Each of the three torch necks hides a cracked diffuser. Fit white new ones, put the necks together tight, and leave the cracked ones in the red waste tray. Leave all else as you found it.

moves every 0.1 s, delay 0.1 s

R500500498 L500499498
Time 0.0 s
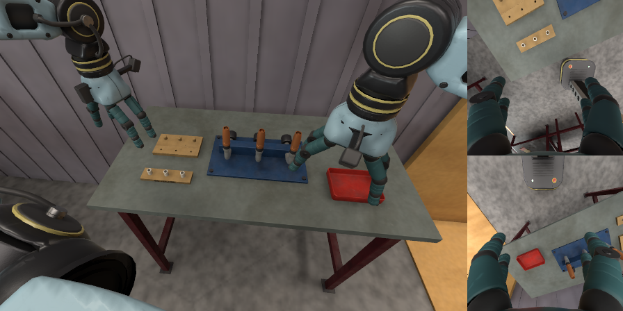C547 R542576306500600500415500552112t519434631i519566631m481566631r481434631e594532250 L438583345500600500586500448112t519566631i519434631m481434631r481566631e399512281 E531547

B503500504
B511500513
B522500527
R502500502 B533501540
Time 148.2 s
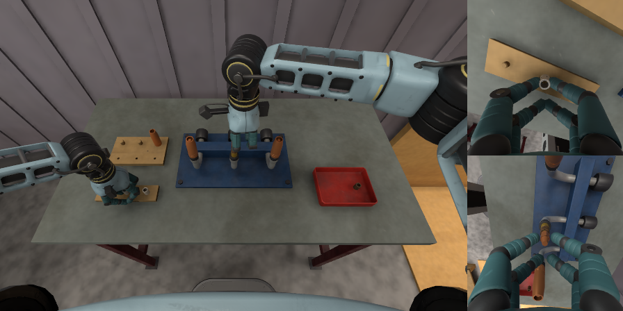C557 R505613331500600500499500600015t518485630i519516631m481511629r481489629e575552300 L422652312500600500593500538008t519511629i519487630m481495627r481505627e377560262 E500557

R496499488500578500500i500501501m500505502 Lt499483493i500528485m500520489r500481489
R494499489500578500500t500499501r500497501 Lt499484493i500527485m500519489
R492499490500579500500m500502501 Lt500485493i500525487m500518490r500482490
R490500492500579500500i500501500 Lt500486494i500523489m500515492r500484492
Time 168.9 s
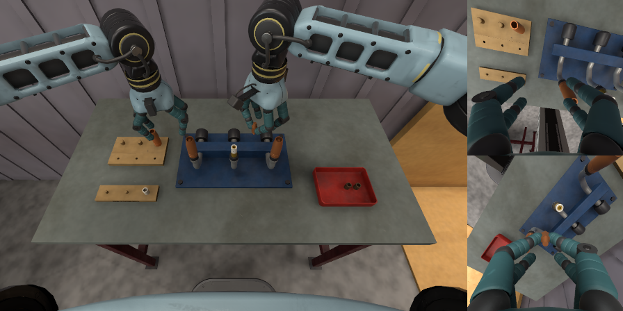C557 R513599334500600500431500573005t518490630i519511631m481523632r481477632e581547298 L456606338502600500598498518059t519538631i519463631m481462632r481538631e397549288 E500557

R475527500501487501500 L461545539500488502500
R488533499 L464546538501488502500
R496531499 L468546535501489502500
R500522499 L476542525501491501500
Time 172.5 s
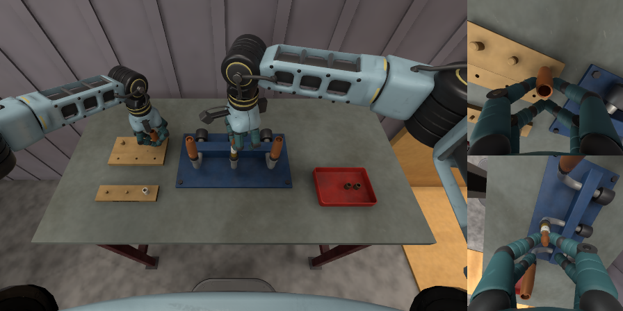C557 R504613332500600501477499597005t518490630i519511631m481523632r481477632e574554300 L437644357500600500593500537016t519515629i519483630m481495626r481505626e404565292 E500557

R498500488500576500500e500500500 Li500543470
R496500489500576500500e497498501
R494500490500576500500e495500501 Le502498502
R493500491500576500500 L501499499i500542471m500528479r500472479
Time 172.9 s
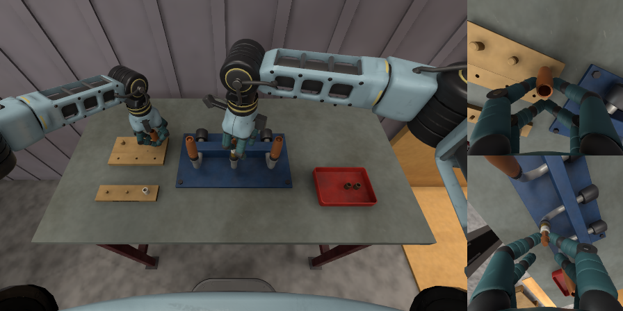C557 R503613328500600501556499583005t518490630i519511631m481523632r481477632e575554300 L437644357500600500593500537016t519515629i519483630m481495626r481505626e404565292 E500557

R491500493499576500500 L501492499
R490500495499576500500 L501484499
R490500498500577500500 L501476499
R490500500500577500500 L501473499t500473486m500527480r500473480
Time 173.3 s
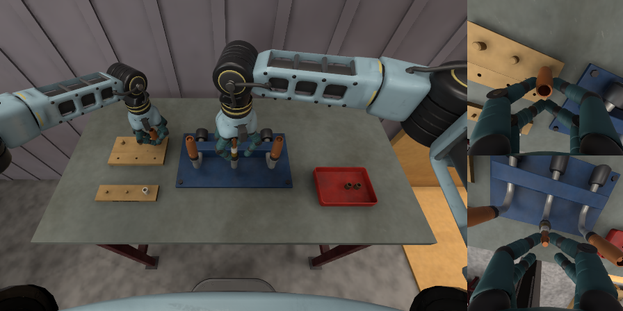C557 R501613326501600499599499515005t518490630i519511631m481523632r481477632e573554300 L437641357500600500593500537016t519515629i519483630m481495626r481505626e404563292 E500557

R490500502500576500500 L501479499
R491500505500576500500 L501487499
R493500507500576500500
R494500508500576500500
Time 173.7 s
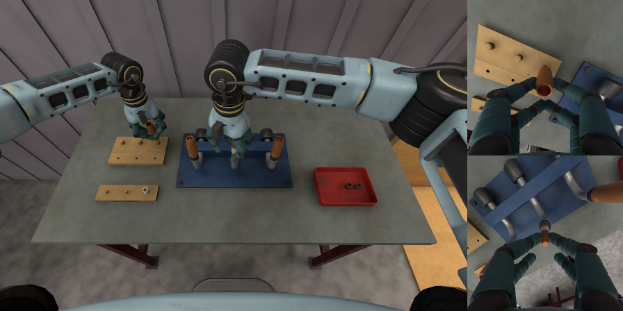C557 R497613327500600499578499437005t518490630i519511631m481523632r481477632e570555301 L437635357500600500593500537016t519516629i519483630m481495626r481505626e402560291 E500557

R497499509500576500500
R499499510500576500500
R501499510500576500500
R503499510500576500500
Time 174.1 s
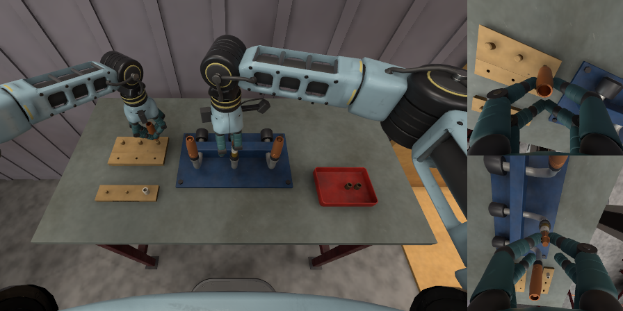C557 R496613330500600499506499400005t518490630i519511631m481523632r481477632e567556301 L438635357500600500593500537016t519516629i519483630m481495626r481505626e402560291 E500557

R506499509500576500500
R508499508500576500500
R510499507500576499500
R511499505500576499500
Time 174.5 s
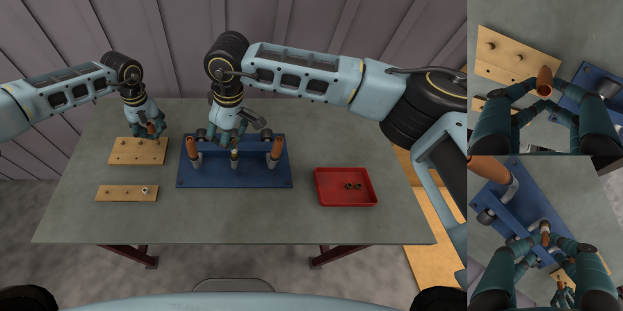C557 R497613333499600499431499428005t518490630i519511631m481523632r481477632e567557301 L437635357500600500593500537016t519516629i519483630m481495626r481505626e402560291 E500557

R511499503500572500500
R511499501500564500500
R508499499500545500500
R505499499
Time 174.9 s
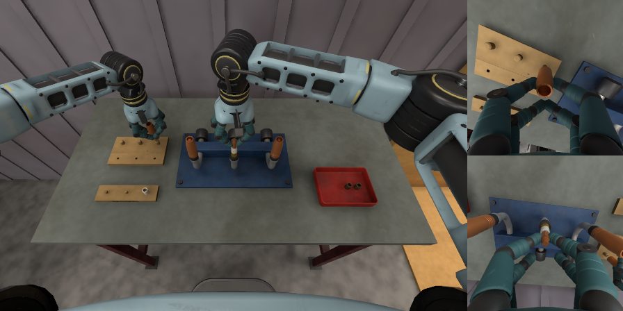C557 R500613335499600500400499496005t518490630i519511631m481523632r481477632e569557301 L437635357500600500593500537016t519516629i519483630m481495626r481505626e402560291 E500557

hold
hold
hold
hold
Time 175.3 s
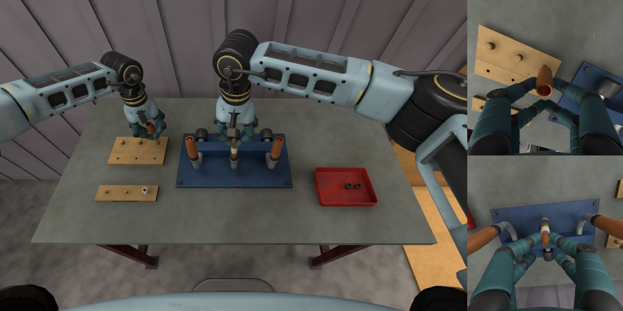C557 R500613335499600500400499510005t518490630i519511631m481523632r481477632e570558300 L437635357500600500593500537016t519516629i519483630m481495626r481505626e402560291 E500557

Rt500516493i500473485m500499500r500501500 L501489496i500543470m500528479r500472479
R501499499501496500500t500505498i500490496r500501500 L502477493t500472484i500543468m500529478r500471477
R499499499501484500500t500499500i500501500m500501500r500499500 L503459488
R496499499500470500500t500497500i500503500m500504500r500496500 L504445484
R493500498500452500500t500495500i500505500m500507500r500493500 L505436481
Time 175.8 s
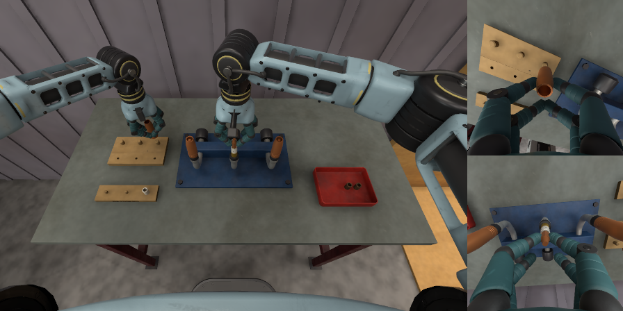C557 R500613335499600500400499505008t518489631i519512631m481522632r481478632e570557301 L438630355500600500593500537016t519516629i519484630m481495626r481505626e400558290 E500557

R491500496500438500500t500491500i500508500m500502500r500498500 L505432477
R491500493500429500500m500496499r500504499 L507434470
R492499491500425500500t500495500 L508438461
R493499489500423500500t500499500i500502500r500505499 L511448450
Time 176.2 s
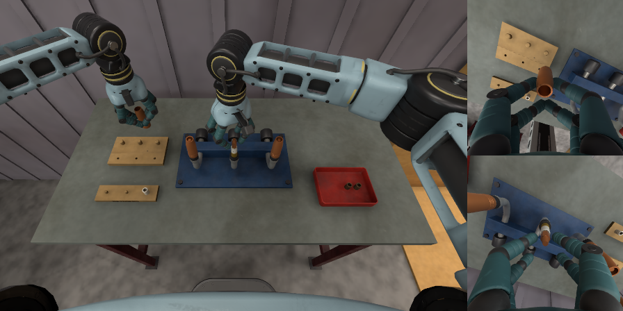C557 R498613335499600500414499449023t518480631i519519631m481526632r481474632e567557301 L439610349500600501593499537016t518516629i519484630m481495626r481505626e394550286 E500557

R495499487501423500500 L512459443
R498499487501423500500 L511471447
R500500487501423500500 L509481457e488493485
R503500487500423500500 L506489472e494495492
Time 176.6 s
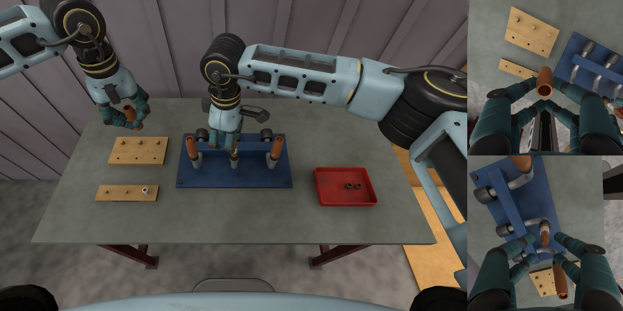C557 R495613331500600500480500402026t518479631i519521631m481522631r481479631e566556301 L442596334500600501593499537016t518516629i519484630m481495626r481505626e388546279 E500557

R505500488500422500500 L504494485e498497497
R508499489500423500500 Le500499500
R510499490500423500500
R511499492500423500500
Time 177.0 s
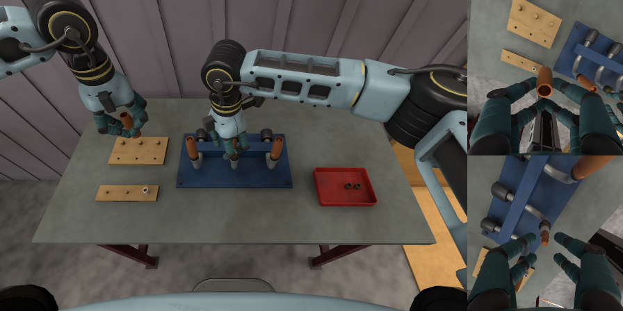C557 R496613328500600500560500420026t518479631i519521631m481521631r481479631e568556301 L443594327500600500593500537016t518516629i519484630m481495626r481505626e386545277 E500557

R512499494500423500500
R513499497500422500500
R513499499500423500500
R513500502499423500500
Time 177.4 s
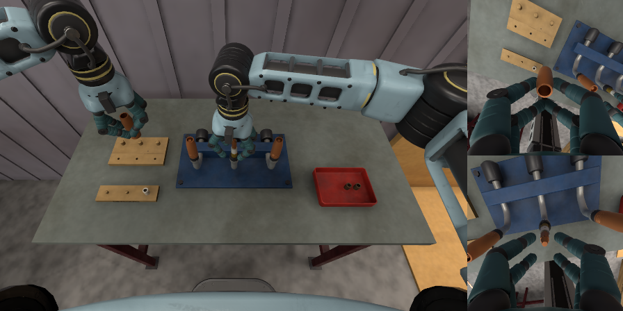C557 R500614326500600500600500492026t518479631i519521631m481521631r481479631e572555301 L443594327500600500593500537016t518516629i519484630m481495626r481505626e386546277 E500557

R512500504499423500500
R511500506500423500500
R509499508500422500500
R507499510500422500500
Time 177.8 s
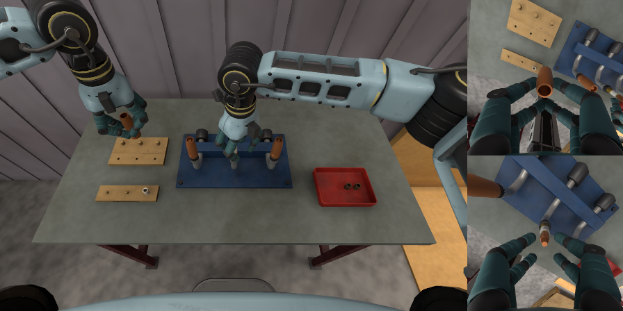C557 R503614327500600500573500569026t518479631i519521631m481521631r481479631e575554300 L443594327500600500593500537016t518516629i519484630m481495626r481505626e386546277 E500557

R504499510500423500500
R502500510500427500500
R500500509500435500500
R500499506500454500500
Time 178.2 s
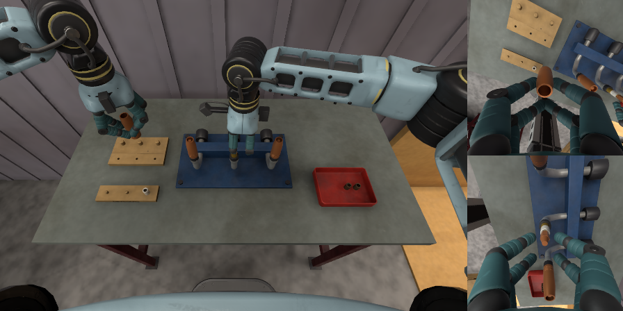C557 R505614331500600500498500600026t518479631i519521631m481521631r481479631e575554300 L443594327500600500593500537016t518516629i519484630m481495626r481505626e386546277 E500557

R500499503
hold
hold
hold
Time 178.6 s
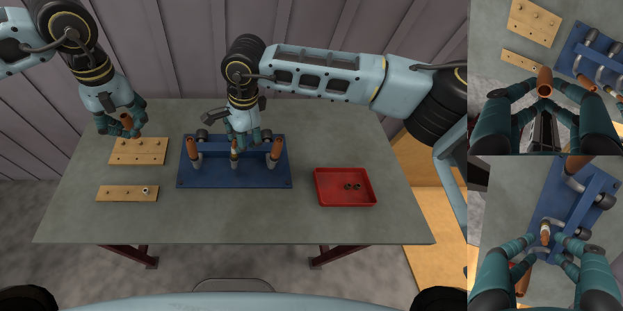C557 R504614333500600500460500591026t518479631i519521631m481521631r481479631e574554300 L443594327500600500593500537016t518516629i519484630m481495626r481505626e386546276 E500557

hold
Rt500505500i500494500m500495500r500505500
hold
Ri500494500m500495500r500505500
R501499498500501501500t500505500i500494500m500495500r500505500
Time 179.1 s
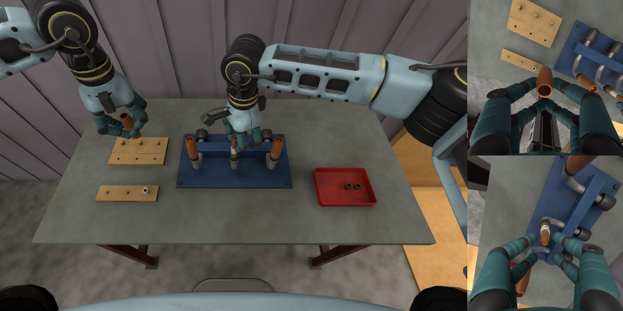C557 R504614333500600500459500591019t518483631i519518631m481518631r481482631e574554300 L443594327500600500593500537016t518516629i519484630m481495626r481505626e386546277 E500557

R501499498500503501500t500505500i500494500m500495500r500505500
R502500498500507500500m500495500r500505500
R502500496500518500500t500504500i500499500m500495500r500505500 Lt500472485i500544467
R503500494500531500500t500511495i500482491m500484492r500516492
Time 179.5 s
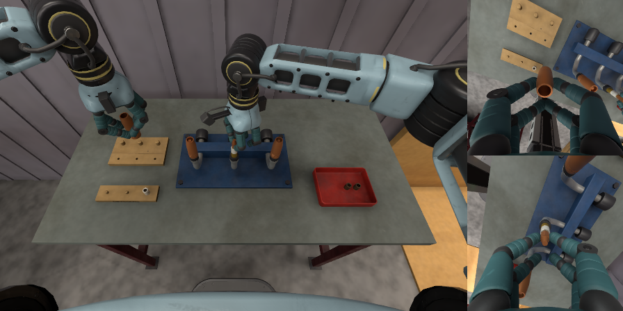C557 R504613332500600500462500592009t518487631i519513632m481513631r481487631e574554300 L443594327500600500593500537016t518516629i519484630m481495626r481505626e386546277 E500557

R502500491500548500500t500522488i500466478m500470480r500530481
R501500489500562500500t500525485i500461472m500467476r500532476
R499499488500571500500t500522487i500465476m500474482r500526482
R497499488500575500500
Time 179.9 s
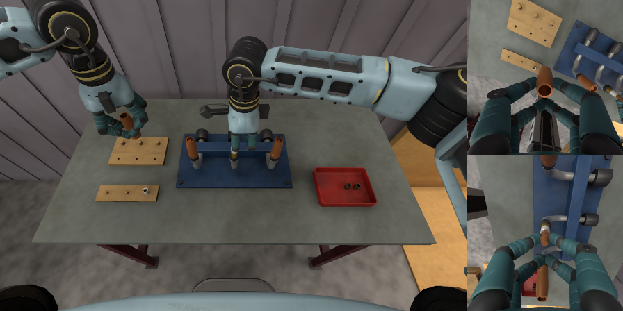C557 R505614330500600500504500600005t518490630i519511631m481505628r481495628e575554300 L443594327500600500593500537016t518516629i519484630m481495626r481505626e386546277 E500557

R495499489500576500500i500465476m500474482r500526482
R493499490500577500500t501523486i500464474m500473480r500527480
R491499492500577500500t501524486i500462473m500471479r500528479
R490499494500577500500t501524485i500462472m500471478r500529478
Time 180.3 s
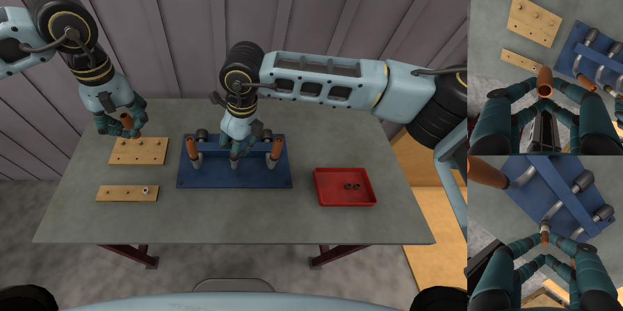C557 R503614327500600500576500565005t518490630i519511631m481505628r481495628e575555300 L443594327500600500593500537016t518516629i519484630m481495626r481505626e386546277 E500557

R489499497500577500500t500525485i500461471m500470477r500530477
R489499500500577500500e487498503
R490499502500577500500t500525484i500461470m500469476r500530476e487498503
R491499504501577500500e489499502 Le501500501
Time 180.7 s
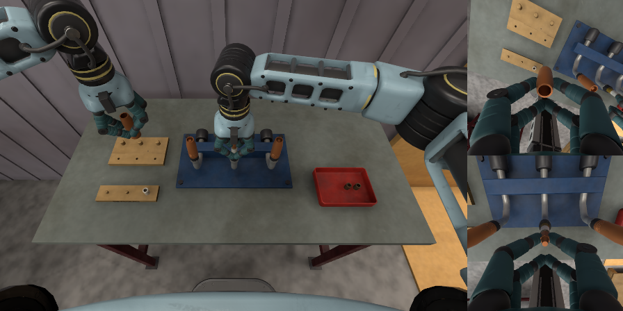C557 R499614326500600500599500488005t518490630i519511631m481505628r481495628e572556301 L443594327500600500593500537016t518516629i519484630m481495626r481505626e386545277 E500557

R492499507501577500500
R494499508501577500500t500526484i500460468m500469475r500531475
R496499510500577500500t500527483i500459466m500468473r500532473
R498499511500576500500i500458466m500467473r500533473
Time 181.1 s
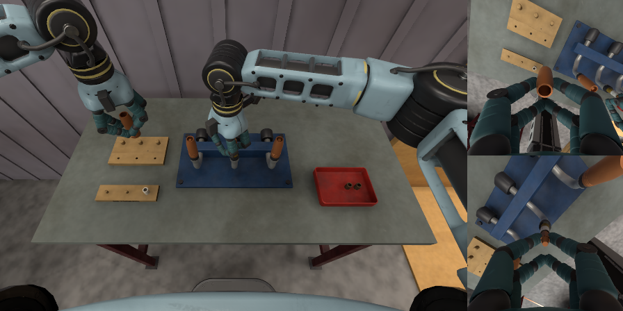C557 R496613328500600500557500418005t518490630i519511631m481505628r481495628e568555301 L443593327500600500593500537016t518516629i519484630m481495626r481505626e386545277 E500557

R501498511500576500500
R503498511501576500500
R506499510501577500500
R508499509501577500500
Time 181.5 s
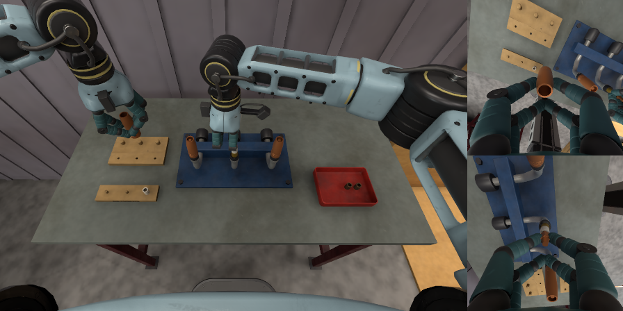C557 R496613332500600499478499402005t518490630i519511631m481505628r481495628e566556301 L443593327500600500593500537016t518516629i519484630m481495626r481505626e386545277 E500557

R510499507500577500500
R511498506500576499500
R512499503500572499500
R511498501500564499500
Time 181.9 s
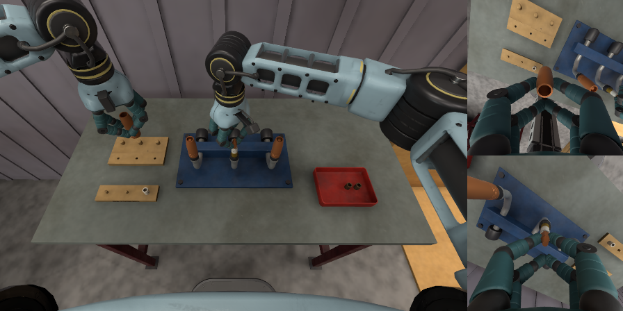C557 R498613335500600500413500451005t518490630i519511631m481505628r481495628e567557301 L443593327500600500593500537016t518516629i519484630m481495626r481505626e386545276 E500557

R509498500500545500500
hold
R503498499500510500500
hold
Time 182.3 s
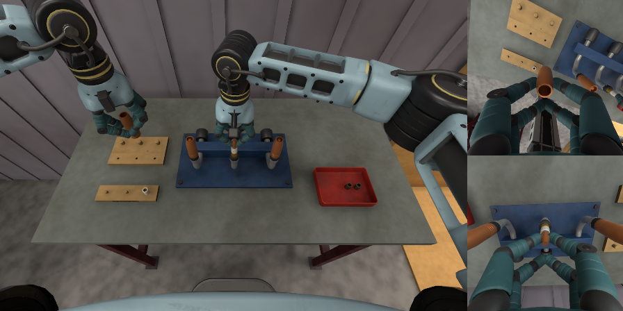C557 R500613335500600500400500506005t518490630i519511631m481505628r481495628e569557301 L443593327500600500593500537016t518516629i519484630m481495626r481505626e386545276 E500557

hold
hold
R501498499500499500500t500521488i500466476m500474481r500526481
R501498499500496500500t500507497i500487494m500490495r500510495
R499498498500484500500t500499500i500501500m500501500r500499500
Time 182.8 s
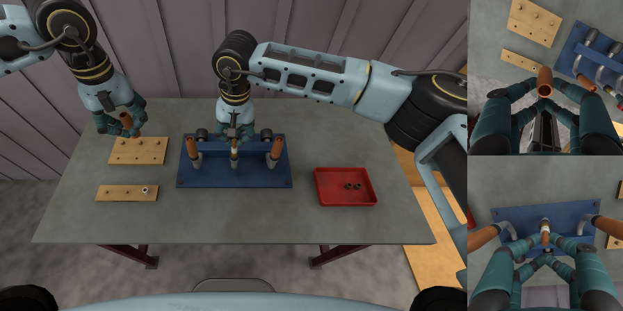C557 R500613335500600500400500508005t518490630i519511631m481505628r481495628e569558301 L443593327500600500593500537016t518516629i519484630m481495626r481505626e386545276 E500557

R496499498500469500500t500497500i500503500m500503500r500497500
R493499497500451500500t500496500i500504500m500504500r500496500
R491499495500437500500
R491499493500428500500
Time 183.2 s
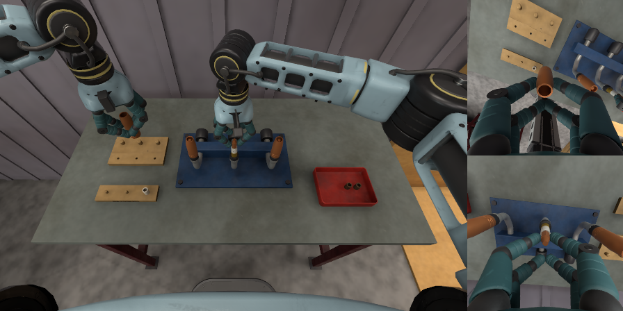C557 R499613335500600500402500482012t518486630i519514631m481508628r481492628e568557301 L443593327500600500593500537016t518516629i519484630m481495626r481505626e386545276 E500557

R492500491500424500500i500502500m500504501r500496501
R494500489500422500500t500499501i500502500m500506502r500494502
R496500487500422500500t500498501m500506502r500494502
R498499487500421500500m500505502r500495502
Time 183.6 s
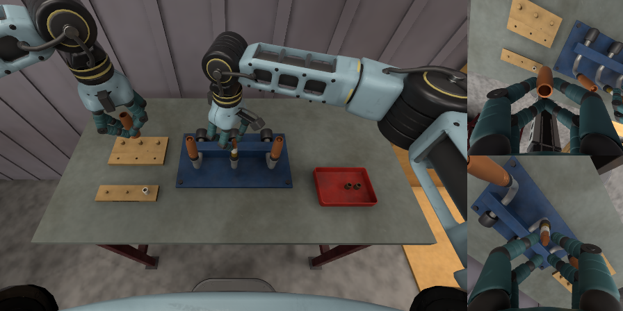C557 R496613333500600500444500417016t518484630i519517631m481512629r481488629e566556301 L443593327500600500593500537016t518516629i519484630m481495626r481505626e386545276 E500557

R501499486500421500500m500504501r500496501
R503499487500421501500
R506499487500422501500r500498501
R508500489500422500500
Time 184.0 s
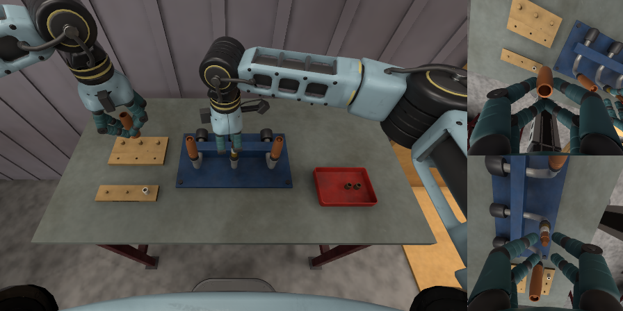C557 R496613329500600500527500404019t518483631i519517631m481517631r481483630e567556301 L443593327500600500593500537016t518516629i519484630m481495626r481505626e386545277 E500557

R510500490500422500500
R512500492500422500500
R513499495500422500500
R514499498500422500500
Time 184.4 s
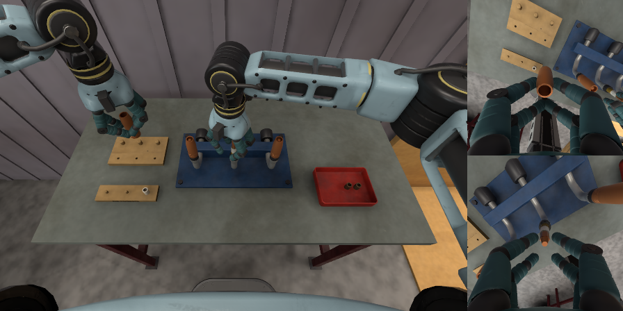C557 R498613326500600500590500457019t518483631i519517631m481518631r481482631e570555301 L443593327500600500593500537016t518516629i519484630m481495626r481505626e386545277 E500557

R513499500500421500500
R513499503499421500500
R511499505500421500500
R510500507500422500500
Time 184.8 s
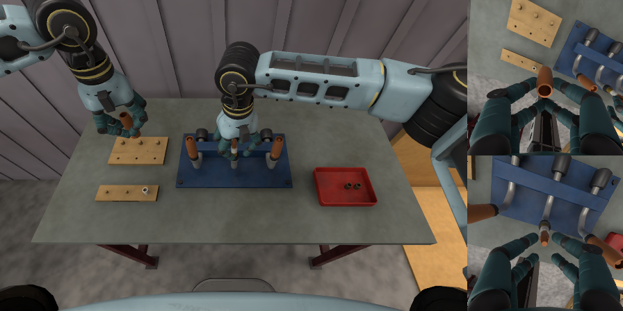C557 R502613326500600500592500540019t518483631i519517631m481518631r481482631e574554300 L443593327500600500593500537016t518516629i519484630m481495626r481505626e386545277 E500557

R508500509500422500500
R506500510500422500500
R504499511500422500500
R501499510500426500500
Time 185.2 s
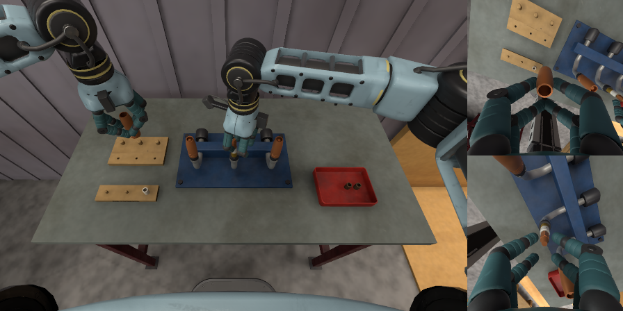C557 R504613329500600500531500595019t518483631i519517631m481518631r481482631e575554300 L443593327500600500593500537016t518516629i519484630m481495626r481505626e386545277 E500557

R499499509500434500500
R499499506500453500500
Lt500472486i500544466
hold
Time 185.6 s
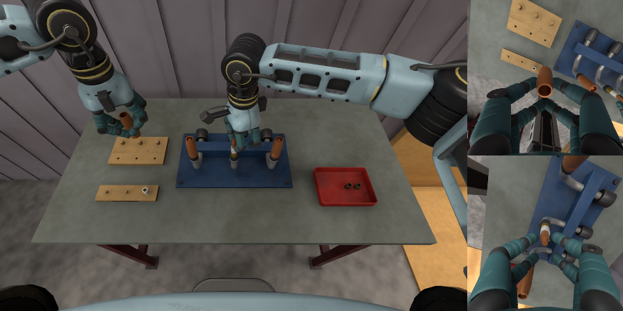C557 R504613333500600500459500591019t518483631i519517631m481518631r481482631e574554300 L443593327500600500593500537016t518516629i519484630m481495626r481505626e386545276 E500557

R501500499
hold
hold
Rt500505500i500495500m500496500r500506500
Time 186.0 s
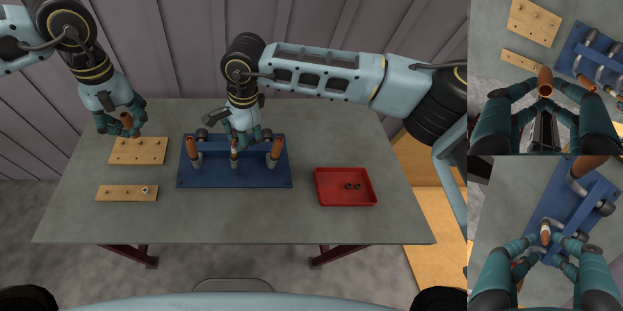C557 R504613333500600500451500587019t518483631i519517631m481518631r481482631e573554300 L443593327500600500593500537016t518516630i519484630m481495626r481505626e386545277 E500557

hold
R501499498500502500500i500495500
R501499498500506500500t500504500i500495500m500496500r500505500
R502499496500518500500t501500500i500499500m500496501
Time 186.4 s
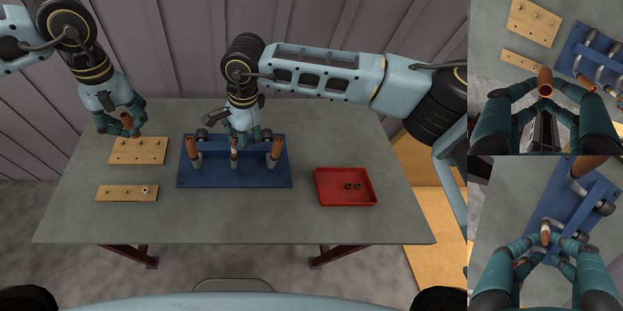C557 R504613333500600500452500588010t518487631i519513631m481514631r481487631e573554300 L443593327500600500593500537016t518516630i519484630m481495626r481505626e386545276 E500557

R503499494500532500500
R503500491501550500500t500511495i500482492m500485493r500516492
R502500488501563500500t500522489i500468481m500472482r500530481
R500500487501572500500t500526485i500463474m500468476r500533475
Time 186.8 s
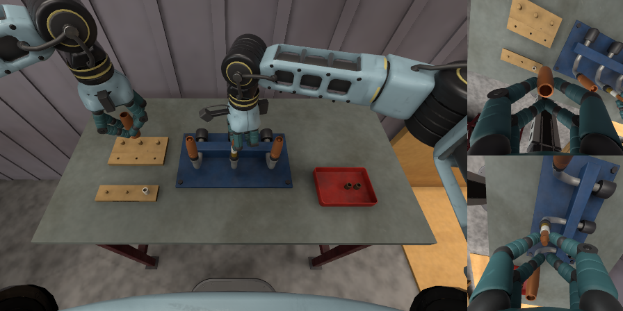C557 R505613331500600500486500599007t519488631i519512631m481507629r481495629e574554300 L443593327500600500593500537016t518516630i519484630m481495626r481505626e386545276 E500557

R498499487500576500500t500524487i500466477m500473481r500528480
R495499488500578501500m500474482r500527481e497498501
R493499489500579501500t500522488i500467478e496500501
R491499491500579500500e492499502
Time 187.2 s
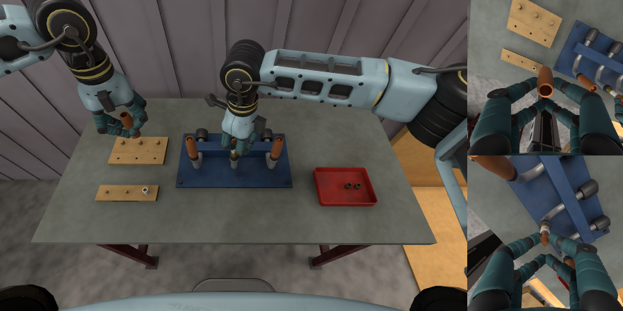C557 R504613328500600500563500578005t518489630i519511631m481506628r481496628e575554300 L443593327500600500593500537016t518516630i519484630m481495626r481505626e386545277 E500557

R490499493500578500500
R489499496500578500500
R489499499500578500500
R489499501500578500500
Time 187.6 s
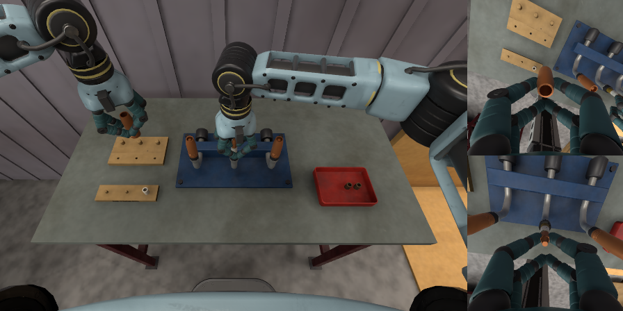C557 R500613326500600500600500504005t519489630i519511631m481506628r481496628e573554300 L443593327500600500593500537016t518516630i519484630m481495626r481505626e386545277 E500557

R490499504501578500500
R491499506501579500500
R493499508501579500500
R495499510501579500500
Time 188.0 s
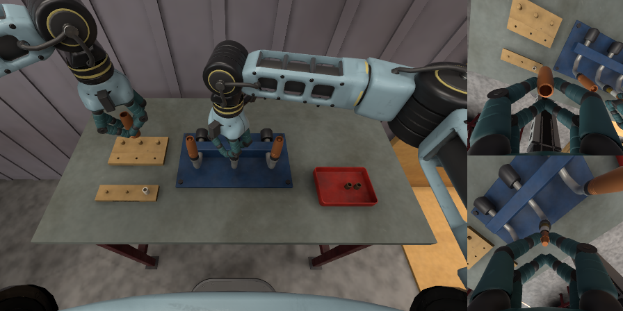C557 R497613327500600500569500427005t519489630i519511631m481506628r481496628e569555301 L443593327500600500593500537016t518516630i519484630m481495626r481505626e386545277 E500557

R498499511500578500500
R500499511501578500500
R503499511501578500500
R506499510501578500500
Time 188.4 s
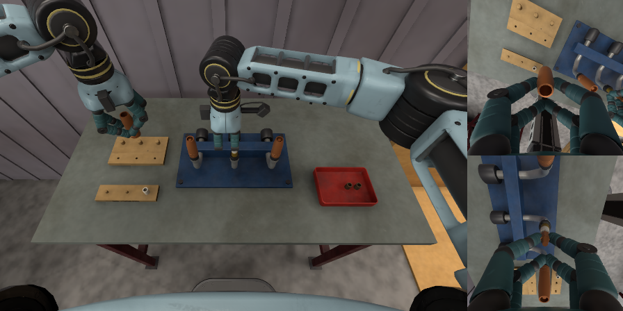C557 R495613331500600500490500400005t519489630i519511631m481506628r481496628e567556301 L443593327500600500593500537016t518516630i519484630m481495626r481505626e386545277 E500557

R508499509500578500500
R510499508500578500500
R512499506500577500500
R512499503500574500500
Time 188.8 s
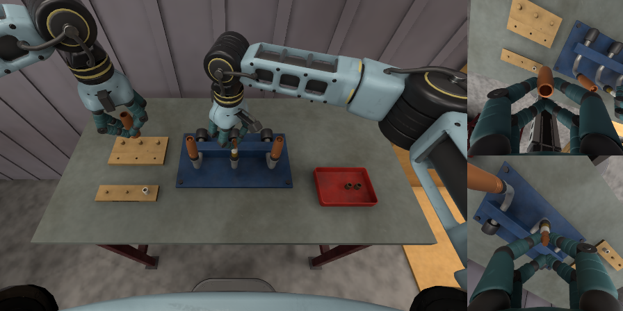C557 R497613334500600500419500442005t519489630i519511631m481506628r481496628e567557301 L443593327500600500593500537016t518516630i519484630m481495626r481505626e386545276 E500557

R512499501500566500500
R509499500500546500500
R506498499500526500500
hold
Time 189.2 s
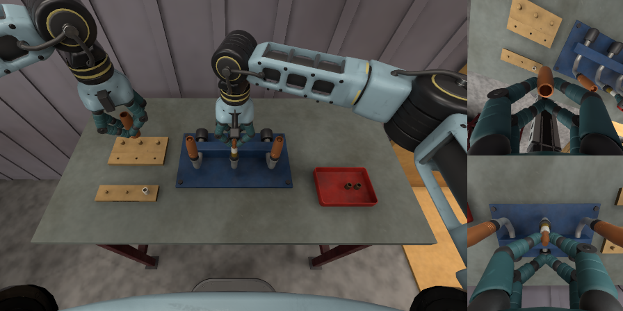C557 R500613335500600500400500504005t519489630i519511631m481506628r481496628e569557301 L443593327500600500593500537016t518516630i519484630m481495626r481505626e386545276 E500557

hold
hold
hold
R501499499500499500500t500517492i501473485m500480488r500521487
R500499499500496500500t500506497i500490496m500493496r500507496
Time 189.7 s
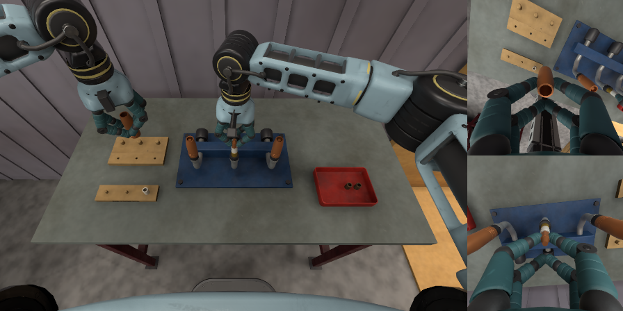C557 R501613335500600500400500510006t519489630i519511631m481506628r481496628e570558301 L443593327500600500593500537016t518516630i519484630m481495626r481505626e386545276 E500557

R498499498500484500500t500499500i500501500m500501500r500499500
R496499498500469500500t500497500i500503500m500503500r500497500
R493499497500450500500t500495500i500505500m500504500r500495500
R491499495500436500500
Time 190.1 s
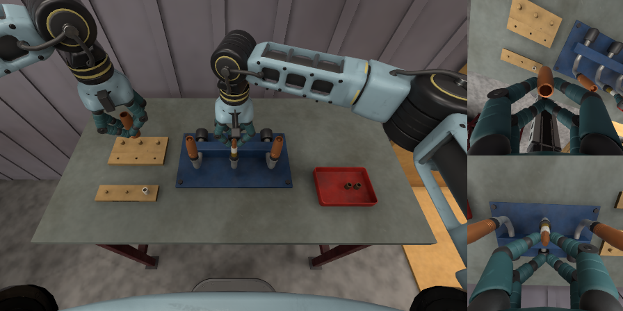C557 R499613335500600500400500490011t519487630i519514631m481508629r481493629e569557301 L443593327500600500593500537016t518516630i519484630m481495626r481505626e386545276 E500557

R491499493500427500500t500498500m500504500r500494500
R492499491500423500500t500499500m500505501r500494501
R494500489500421500500i500501500m500505502r500494502
R496500487500421500500t500499501m500505502r500495502
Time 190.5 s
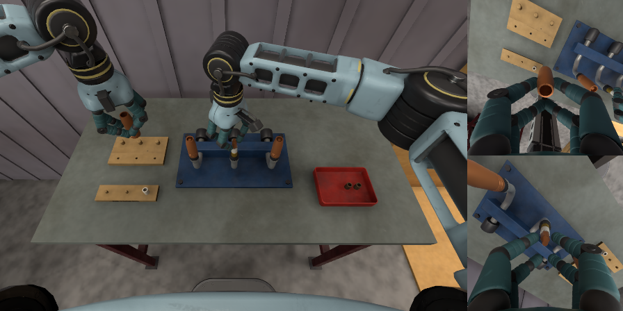C557 R496613334500600500436500423017t519484630i519517631m481513629r481487629e566557301 L443593327500600500593500537016t518516630i519484630m481495626r481505626e386545276 E500557

R498500487500421500500
R501499486500421501500r500497501
R503499487500421501500t500499500m500502500
R506499487500421501500
